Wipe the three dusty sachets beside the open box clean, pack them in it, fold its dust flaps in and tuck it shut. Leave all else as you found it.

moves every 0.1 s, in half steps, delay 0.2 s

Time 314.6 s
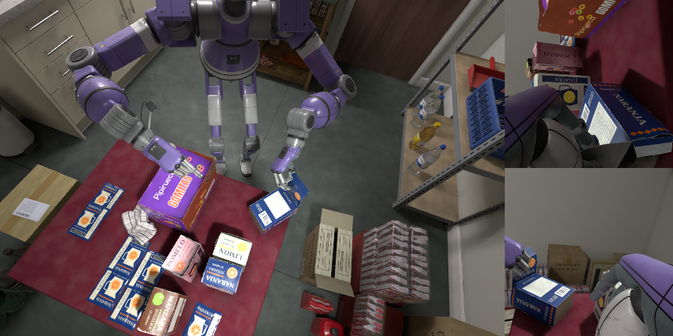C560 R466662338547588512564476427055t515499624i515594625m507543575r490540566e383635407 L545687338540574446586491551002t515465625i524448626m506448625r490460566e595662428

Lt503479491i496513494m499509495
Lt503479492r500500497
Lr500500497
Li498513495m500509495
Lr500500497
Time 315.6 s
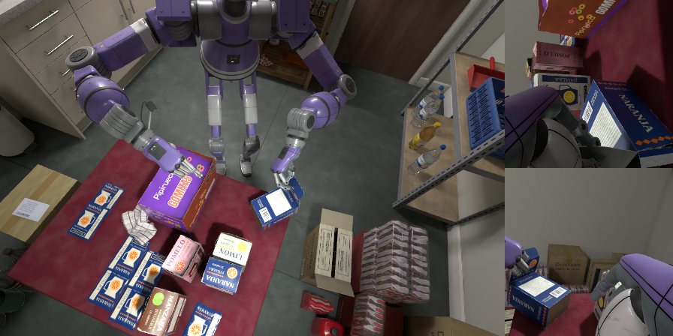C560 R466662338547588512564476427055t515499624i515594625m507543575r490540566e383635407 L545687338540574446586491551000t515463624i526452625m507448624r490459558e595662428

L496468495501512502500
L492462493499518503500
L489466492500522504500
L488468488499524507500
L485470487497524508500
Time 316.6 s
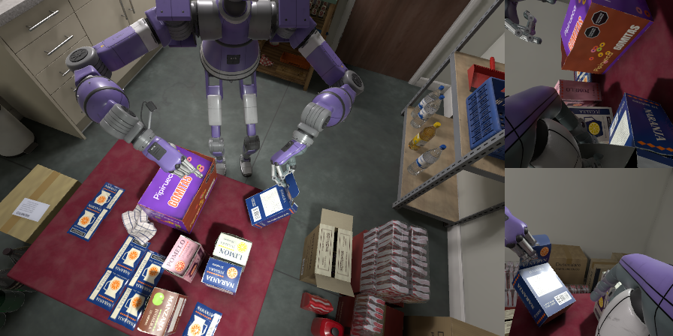C560 R466662338547588512564476427055t515499624i515594625m507543575r490540566e383635407 L539673333516575436598499522000t515462623i523450626m507448624r490458556e598655424

L476472501500514509500
L471480500500510509500
L467488500498506510500
L464494499498502510500
L462498500500500509500
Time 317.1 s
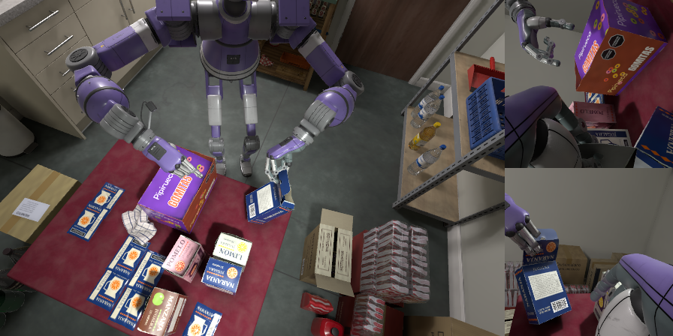C560 R466662338547588512564476427055t515499624i515594625m507543575r490540566e383635407 L531667333501575434599506509000t515462623i523450626m507448624r490458556e596653421

L462500500500500509500
L462502500501500511500
L462502500501500511500
L464504499500500509500
L478504500
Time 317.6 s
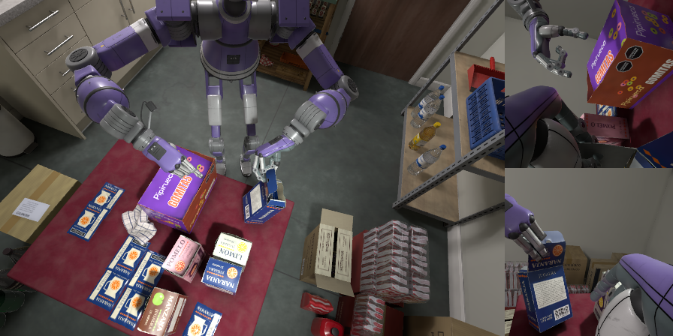C560 R466662338547588512564476427055t515499624i515594625m507543575r490540566e383635407 L521666333494575434598516509000t514462623i523450626m507448624r490458556e592656418

L491502500
hold
hold
L491502500501504502500t505480492i497513494m499510495r500499500
L482504500501508502500
L475508499500510500500
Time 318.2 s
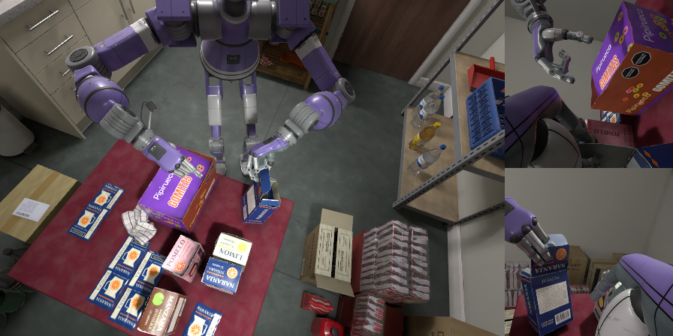C560 R466662338547588512564476427055t515499624i515594625m507543575r490540566e383635407 L517666333492574433598518509000t515462623i523450626m507448624r490458556e590658417

L477510498500510500500
L478510500502510499500
L478512500502508499500
L478514500500508500500
L479514499500506500500
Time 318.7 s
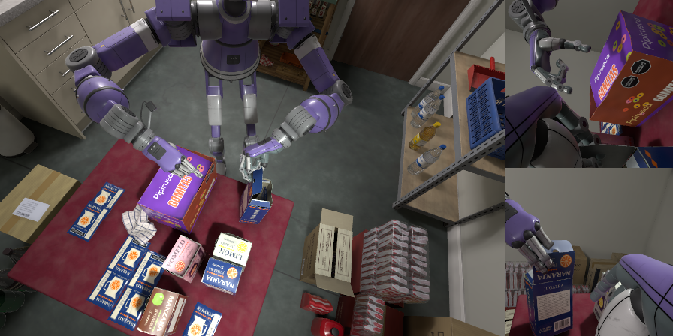C560 R466662338547588512564476427055t515499624i515594625m507543575r490540566e383635407 L511667333486574435598519501000t516462624i526450625m508449624r490457556e587658415

L488508499
hold
hold
L504502500500500509500
L508502498501500520500
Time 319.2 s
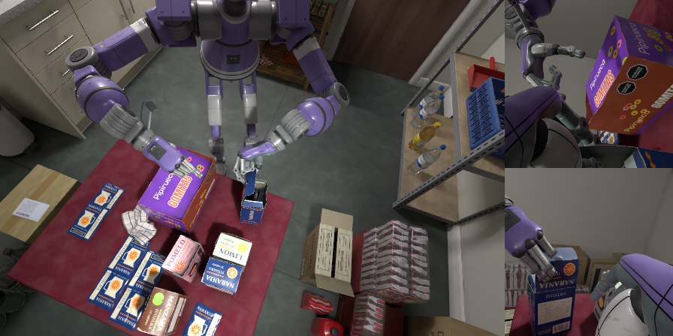C560 R466662338547588512564476427055t515499624i515594625m507543575r490540566e383635407 L507669333484574435598519497000t516463624i526451625m508449624r490457556e585659413

L514502498502500528500t505479492i494512495
L517504498502500532500
L517506498501500535500e506524531
L517506498500500533500e500526529
L517506498502500532500
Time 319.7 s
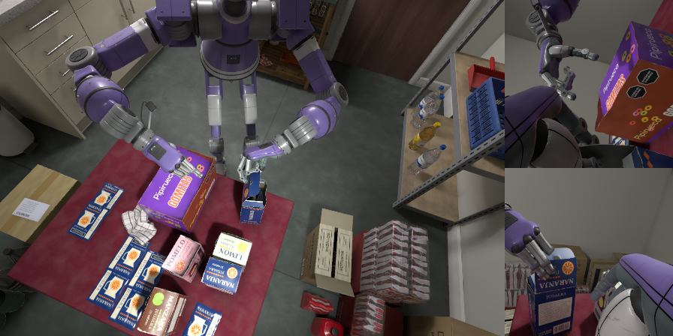C560 R466662338547588512564476427055t515499624i515594625m507543575r490540566e383635407 L509670333470571436593536497000t516462624i523450626m508449624r490457556e586664418

L515508499502500532500
L513508498501500530500
L513510498501500530500
L510508497501500526500
L508508498501500520500t503484494i498510496m498507496
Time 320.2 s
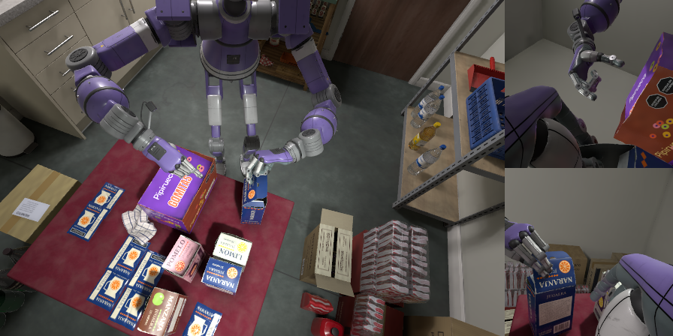C560 R466662338547588512564476427055t515499624i515594625m507543575r490540566e383635407 L513671332451560437579562498000t516463624i522450626m508450624r490457556e584672425

L504504500501500511500t501494498i500504499m499502499
Lt500501500i500499500m500499500
Lt500501500m501499500
Lt500502500i500498500m501498500
Lt500502500i500498500m500498500
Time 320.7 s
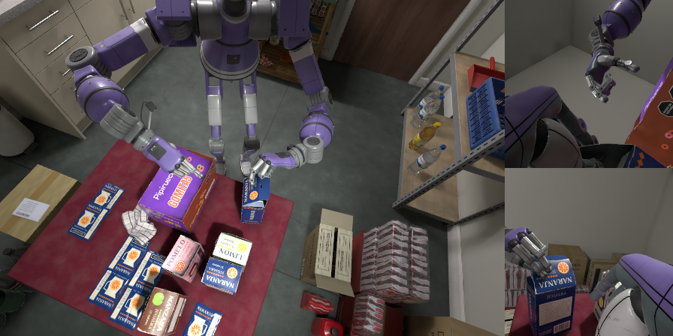C560 R466662338547588512564476427055t515499624i515594625m507543575r490540566e383635407 L514672332442553438568573498000t516464624i523449626m507449624r490457556e579677428

Lt500505500i499493500m500493500r500501502
Lt500507500i500489500m499490501r500501505
Lt499504500r500501505
Lt499501500m499495501r500501505
L501498502t499500500m499497500r500501505
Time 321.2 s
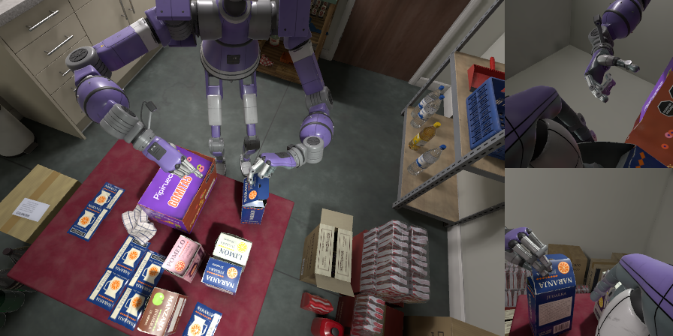C560 R466662338547588512564476427055t515499624i515594625m507543575r490540566e383635407 L514672332442553438569573498012t516469624i522442626m508442624r490458558e579677428

L510490511t500505500i501493499m499493500r500501504
L519482522t500508500i501491499m499491500r500501503
L525478528
L526478527500498500500t500501500i500499500m500499500
L528480522503492501500t500504500i500497500m500497500
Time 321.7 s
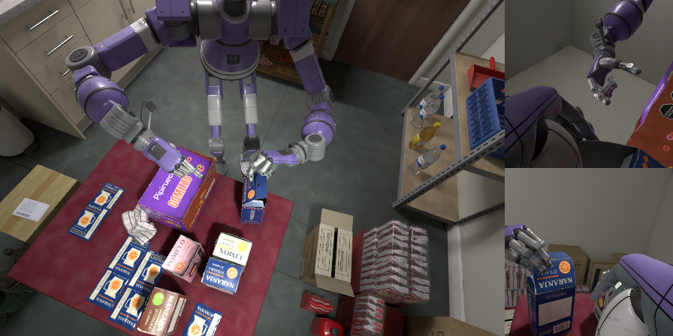C560 R466662338547588512564476427055t515499624i515594625m507543575r490540566e383635407 L516670334442553438569573498028t515475624i524431625m506432625r490460565e582676430

L528486511507484501500t500503500m500497500e535486527
L523496498510474502500e538480524
L518502487512468503500e534476515
L515506480514466502500
L512508479514466502500
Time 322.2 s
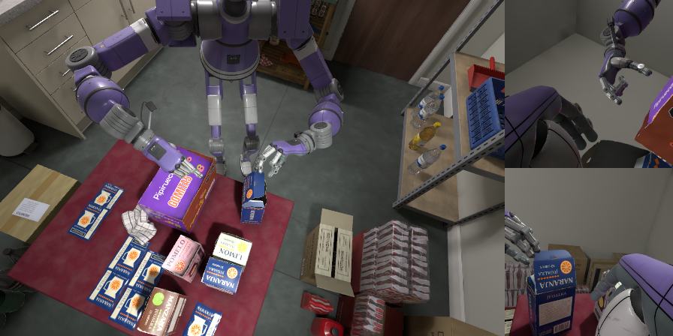C560 R466662338547588512564476427055t515499624i515594625m507543575r490540566e383635407 L523666338450556434568573509039t515480624i524426625m506426625r490460566e590673437

L511508481512470503500e515482499
L508504485511472504500
L508506480511470504500
L513508476512466501500
L517510474514462502500
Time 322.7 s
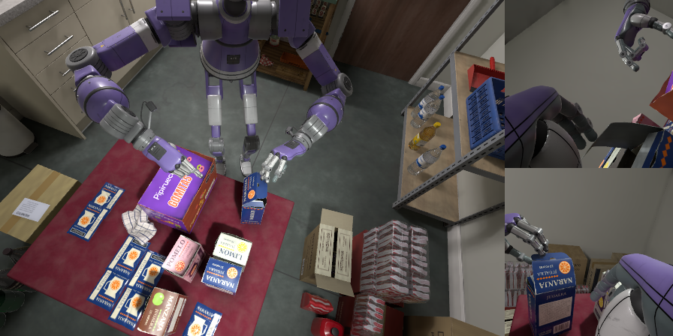C560 R466662338547588512564476427055t515499624i515594625m507543575r490540566e383635407 L527668333468563429560572536040t515480624i524425625m506426625r490460566e595669437

L517510476514462502500
L516510477514464502500
L513510476516464501500
L515510475516464501500
L513508476513464500500
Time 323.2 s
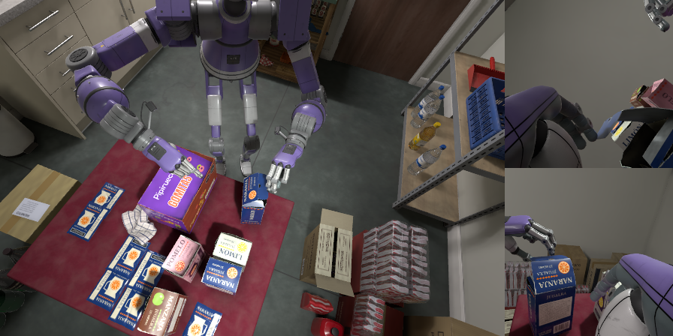C560 R466662338547588512564476427055t515499624i515594625m507543575r490540566e383635407 L531670327488571430543567560040t515480624i524425625m506426625r490460566e575684436

L514508473513464500500e439508470
L512510474516464501500e457496465
L509508482512474501500e475492472
L505502491504486500500e489496486
Le496500497
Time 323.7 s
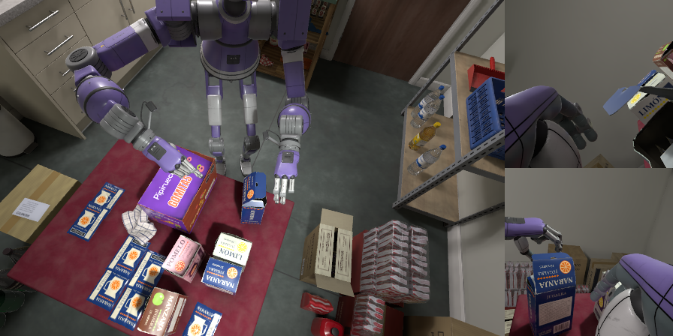C560 R466662338547588512564477427055t515499624i515594625m507543575r490540566e383635407 L536673321508579440519558579040t515480624i524425625m506426625r490460566e559687429

hold
hold
hold
hold
hold
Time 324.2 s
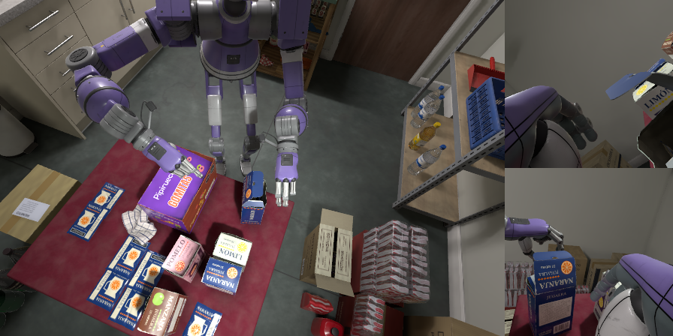C560 R466662338547588512564476427055t515499624i515594625m507543575r490540566e383635407 L536673320511581442514557581040t515480624i524425625m506426625r490460566e558687427

hold
hold
R523506493485486496500t500506500i500495500
R546514485472474491500t500512500i500489500
R558518481466468490500t500505501i500496501
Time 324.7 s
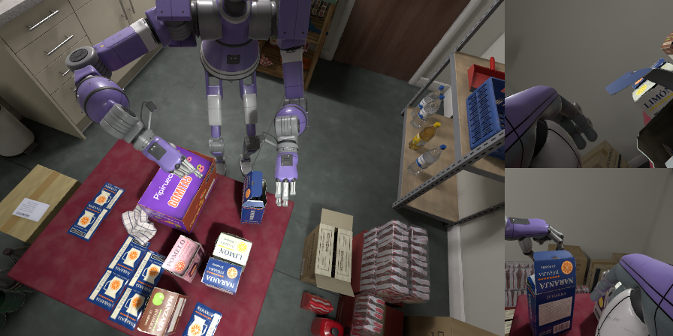C560 R466662338547588512564476427055t515499624i515594625m507543575r490540566e383635407 L536673320511581442514557581040t515480624i524425625m506426625r490460566e557687427

R555518480464468490500t500510500i500491500m500500498r500500499
R556516482464468489500t500504500i500496500m499500500r500500501
R555516480464468489500m500500499r500501500
R555518480464468489500t500511499i501490499m500500498r500500498
R555518480464468490500t499500500i500500499m500501500r500499500
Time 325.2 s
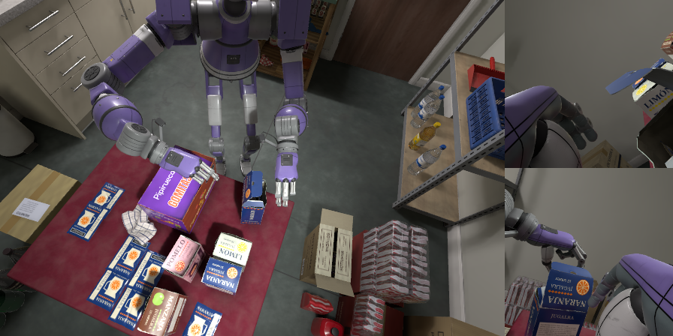C560 R480666333552585500577453456037t515511624i515582626m506543574r490540565e393646400 L536673320511581442514557581040t515480624i524425625m506426625r490460566e557687427

R558518483467470491500t500499500i500502500r500499501
R557518486472474491500m500500502
R551518491482484495500e550512478
R544514494492494497500t500499500e532504484
R539512497
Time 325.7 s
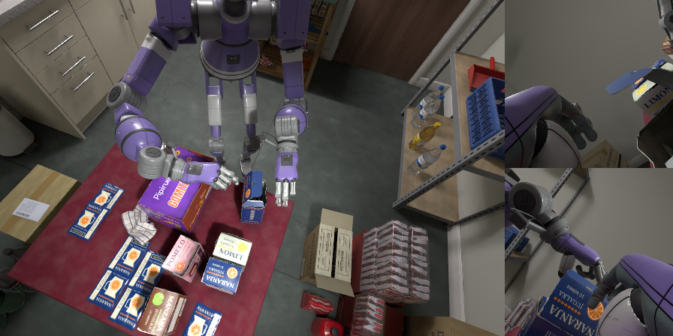C560 R495670328561579491579439494035t515513624i515582625m506544574r490540566e409656392 L536673320511581442514557581040t515480624i524425625m506426625r490460566e557687427

R538514500500500500500i500499500 L498500501
R533514500499500503500 L495498503500498500500
R529516501500500504500 L489498505500496500500e499500498
R522514500499500516500 L486498507500494500500e504498498
R520508499500500527500 L488496508500494500500e503498496
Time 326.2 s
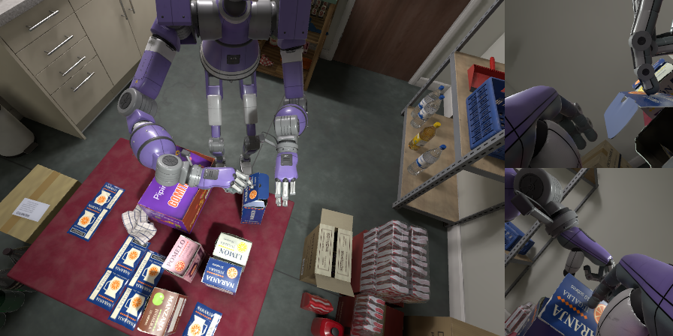C560 R505674327562578490578438499036t515512624i515582625m506543574r490540566e417658389 L536673320512581442514557581040t515480624i524425625m506426625r490460566e557687427

R511502499500500522500 L491498504e499500498
L496500502
hold
hold
R504502500501500493500t500503500i500497500 L497496493t500503500i500497500m500497500e505492491
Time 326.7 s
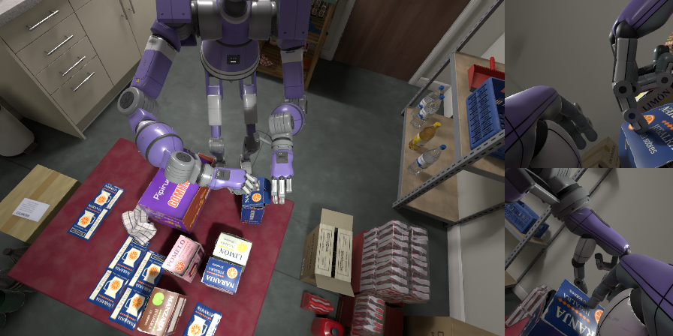C560 R509677327550586490587450499035t515512624i515581625m506543574r490540566e419653386 L534673321513581442511557582040t515480624i524425625m506426625r490460566e557687427

R506502499500500487500 L493490486t500509500i500492500m500491500e507486481
R504502500t500509500i500491500m500500498r500501498 L489492487t500510500i500491500m500490500e509488482
R502500499500500496500t501515498i501486498m500500497r500500497 L490498494e511492490
R500500500500500496500t500501500i500501500m499500500r500501500 L488500499e508494494
R498500501500500496500i500505500m500500502r500500501 L487498500e506494495
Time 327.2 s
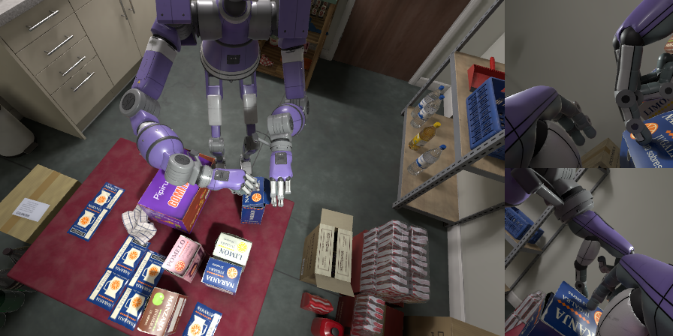C560 R510677327555583491584445499030t515515624i515577625m506543574r490540566e420655387 L532671319513581442511557582054t515487624i524419625m506418625r490460566e558685424

R498500501500500491500t499492501i499508501m500500502r500500502 L481500502e505494493
R496498500500500487500 L480500501e504494494
R496500500500500482500 L480500501
R493500499499500480500 L482500500
R496500500498500483500 L482500500e495498494
